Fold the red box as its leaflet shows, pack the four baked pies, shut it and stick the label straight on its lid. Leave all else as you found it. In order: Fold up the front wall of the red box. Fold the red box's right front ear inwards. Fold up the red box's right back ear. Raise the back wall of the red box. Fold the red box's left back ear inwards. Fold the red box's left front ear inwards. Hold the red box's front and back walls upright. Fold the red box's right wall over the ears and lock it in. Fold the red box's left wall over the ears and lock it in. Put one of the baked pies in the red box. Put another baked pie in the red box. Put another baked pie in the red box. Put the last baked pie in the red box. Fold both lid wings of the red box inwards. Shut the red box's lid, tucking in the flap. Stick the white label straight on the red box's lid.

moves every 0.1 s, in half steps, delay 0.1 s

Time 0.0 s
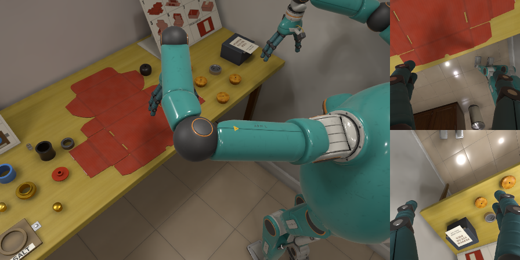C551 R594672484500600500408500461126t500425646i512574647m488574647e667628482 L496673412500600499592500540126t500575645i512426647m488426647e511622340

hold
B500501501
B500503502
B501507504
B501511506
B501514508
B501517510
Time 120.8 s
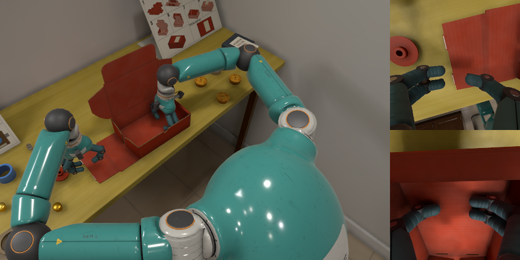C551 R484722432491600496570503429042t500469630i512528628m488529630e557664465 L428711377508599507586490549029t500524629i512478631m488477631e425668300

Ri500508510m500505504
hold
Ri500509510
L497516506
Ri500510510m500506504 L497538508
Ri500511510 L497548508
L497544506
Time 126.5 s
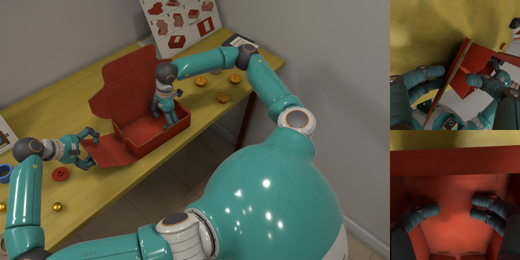C551 R484721432492600495570502429045t500469629i512531631m488530631e557664465 L433706390551567554516430570030t500524629i512477630m488475631e427679289

R506542500 Lm500503499
R503540503501500501500t500501501i500512509m500502502
Rm500503503
Ri500513510m500503503 L500502503499500501500t500503500i500497500m500500499
Ri500514511m500504503 L508500509503506508500t500510502i500488503m500490502
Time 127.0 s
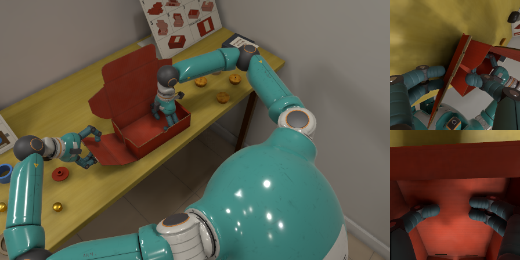C551 R484722431491600496570504429042t500469629i512528627m488528629e557665465 L434704390551566554521429567030t500524629i512477630m488476631e427679289

Rm500504504 L520498514508512517500t500513506i500486506m500486506
Rt500501502i500515512 L530490519511514520500m500486507
Ri500514511m500504504 L531482520514514520500i500495503m500489505
Ri500514511m500505504 L531476520515514518500m500494503
Rm500505504 L531472520515510516500m500498501
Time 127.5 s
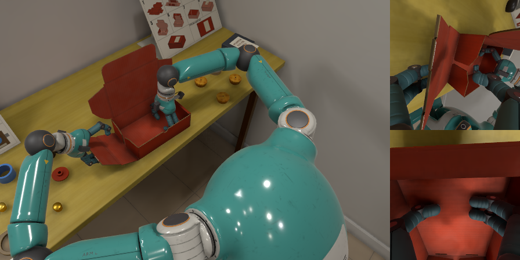C551 R484722431491600496570503429042t500469629i512528628m488529629e557664465 L440702393547569555537428559058t500537635i512463636m488459637e427679290

L531468520516506510500m500503499
Rt500500501m500506504 L531466520514502506500m500506499
L531466523513500501500m500506499
Rm500506505 L532470524513498499500i500502500m500504499
Rm500507505 L532478527511498494500m500504499
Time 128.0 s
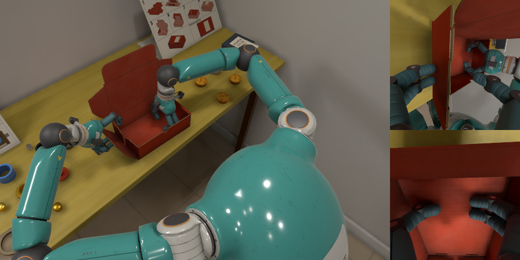C551 R484722431491600496570503429042t500469630i512529628m488529630e557664465 L449693398543565562547425546058t500537636i512462637m488460638e426677291

L531484528511498489500m500504499
L528490528517500483500m500504499
Rm500508505 L521496524521500479500m500504499
R504542501t500499500 L515502521521500476500
L514506520521500476500
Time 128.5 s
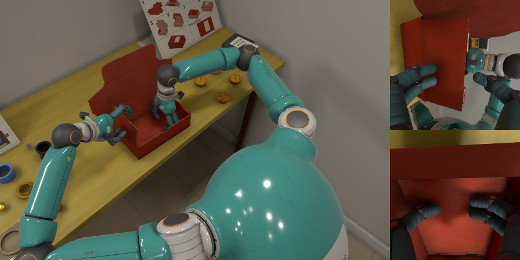C551 R484722431491600496570503429042t500469630i512528628m488529630e557664465 L458688405549550571537414535056t500537635i512464637m488463636e426683293

Rm500509505 L510506516514500483500
Lm500502501
Rm500510505 Lm500500502
hold
Ri500515510 L500506506t500499499i500502497m500502497
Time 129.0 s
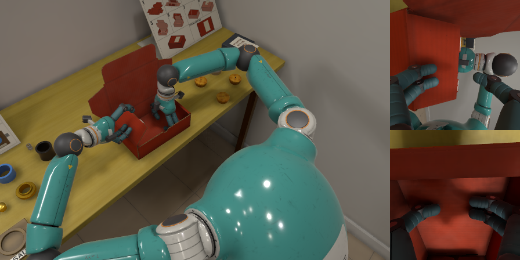C551 R484722431491600496570503428042t500469630i512528628m488528630e557664466 L460688407554537576527407526055t500537635i512464637m488466635e428690292

Rm500511505 L500510506t500495494i500505494m500503495
L499514504
L497516503t500496496i500504497m500503498
Rm500512505 L497516503i500504499m500502500
L497518503t500499500
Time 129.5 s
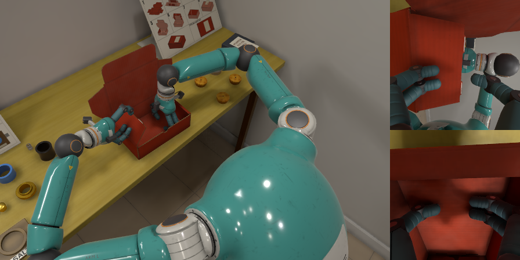C551 R484722431491600496570503428042t500469630i512529628m488529630e557664466 L460689407554537576527407526045t500533630i512469631m488472630e428691292

Rm500512506 L497520503t500498500
Rm500513506 L492522497t500501501i500501500
L486528491t500498500
L482528490t500498500m500493503
L480528489m500492504
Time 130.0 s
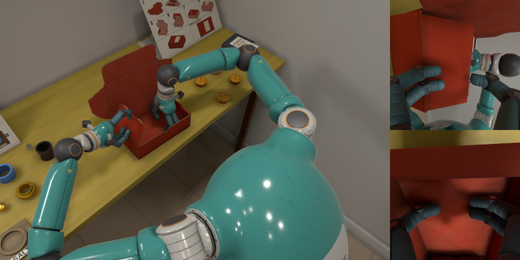C551 R484722431491600496570503428043t500469630i512529628m488529630e557664466 L458693406554537576527407526039t500532630i512472631m488477628e429692290

Rm500514506 L484530490497500503500m500491504
L489532494496500504500
L493526499496500504500m500494503
Rm500515506 Lm500499500
Lm500503499
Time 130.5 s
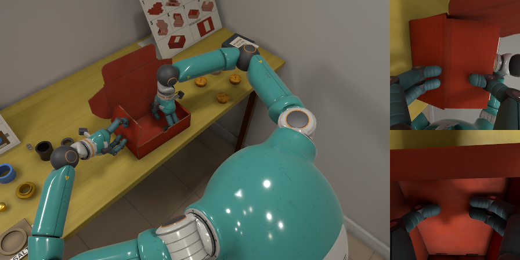C551 R484722431491600496570503428043t500469630i512529628m488529630e557664466 L455699403553539575529408528041t500529629i512472631m488469632e430694287

hold
L499502504499500501500t500498500i500502500m500500499
Rm500515506 L503508506486500514500t500499500i500501500m500501499
L507516510470500530500t500497499i500502499m500503499
Rm500516506 L507518513463500539500t500496499i500503499m500505499
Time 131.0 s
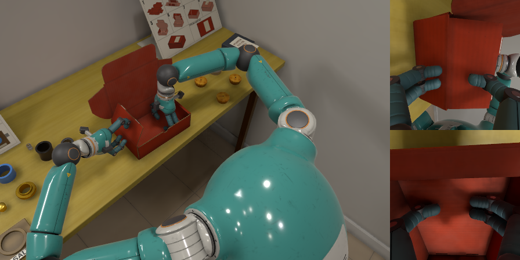C551 R484722432491600496570503428043t500469630i512529628m488529630e557664466 L456700403550549572536413534039t500528629i512473631m488471631e429691288

Ri500514510 L506522511460500542500t500495499i500504499m500505499
L503524508459498541500
L501524507459498541500
L500526506457500542500t500496500i500502499m500502499
Rm500517506 L499528504460500542500i500502500m500501500
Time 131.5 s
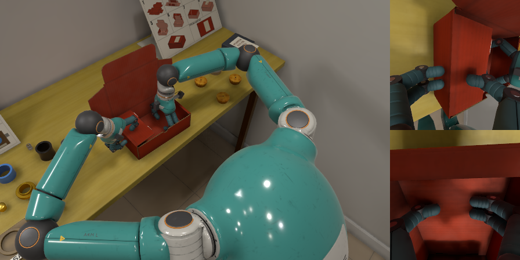C551 R484722432491600496570503428043t500469630i512529628m488529630e557664465 L457706404523585547562450560031t500525628i512477630m488476630e425677305

L499532504463500539500t500499501i500501500
L496538504467500535500
L487542510474498531500
L479538518484498527500
L474532520491500523500t500497500i500501500m500501500
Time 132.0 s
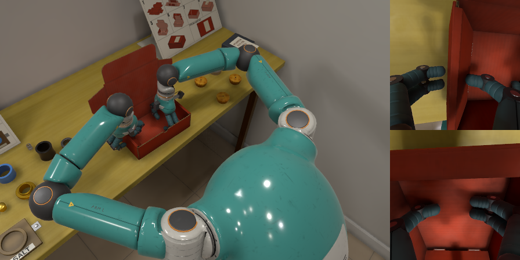C551 R484722432491600496570503428044t500469630i512529628m488530630e557664465 L455713405495597522572489569029t500524628i512478630m488477630e427671326

Rm500517507 L474526520497500520500t500499501i500499501m500500501
Ri500513510 L477524520501500518500
L476524515504500518500t500499501
Rm500517506 L482518510503500511500
L487512504t500496500
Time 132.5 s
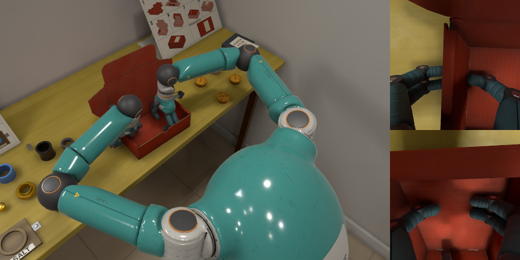C551 R484722432491599495570503428044t500469630i512529629m488530631e557664465 L450719410476595520572504569033t500527630i512477630m488477630e429672333

Rm500518506 Lt500495500
Lt500494499
Lt500496499i500502500m500502500
Lt500498499i500505500m500505500
hold
Li500505500m500505500
Li500505500m500505500
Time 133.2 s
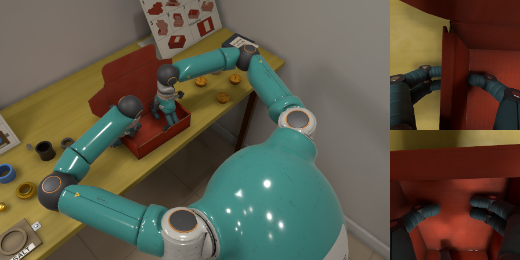C551 R484722432491600495570503428044t500469630i512529629m488530631e557664465 L449719410474594521572505569030t500528630i512481630m488481630e429672333

Li500505500m500505500
Li500505500m500505500
Li500499500m500505500
Lt500491497i500504498m500503498
Lt500483493i500509495m500508495
Lt500477489i500515492m500513492
